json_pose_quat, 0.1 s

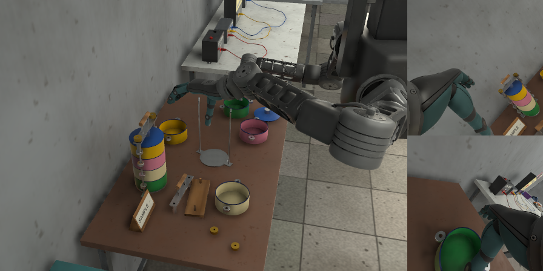R 432 -602 101, 0 -1 -100, 42 -91 1, 96, tips 15 -31 112, 21 124 113, 4 124 113, -13 125 109. L 550 158 475, 41 -8 -91, -82 40 -41, 96, tips 15 12 123, 21 -106 124, 4 -106 125, -13 -107 122. Base. Camera 430 1193 1125, 7 -81 -58, -100 -8 -1
{"right": {"position": [0.432, -0.602, 0.101], "rotation": [0.003, 0.976, 0.217, 0.000], "gripper": 0.096, "thumb": [0.015, -0.031, 0.112], "index": [0.021, 0.124, 0.113], "middle": [0.004, 0.124, 0.113], "ring": [-0.013, 0.125, 0.109]}, "left": {"position": [0.550, 0.158, 0.475], "rotation": [0.158, -0.527, 0.822, -0.148], "gripper": 0.096, "thumb": [0.015, 0.012, 0.123], "index": [0.021, -0.106, 0.124], "middle": [0.004, -0.106, 0.125], "ring": [-0.013, -0.107, 0.122]}, "base": [0.000, 0.000, 0.000]}

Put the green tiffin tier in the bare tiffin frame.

{"right": {"position": [0.430, -0.598, 0.102], "index": [0.021, 0.124, 0.112]}, "left": {"position": [0.551, 0.158, 0.475]}}
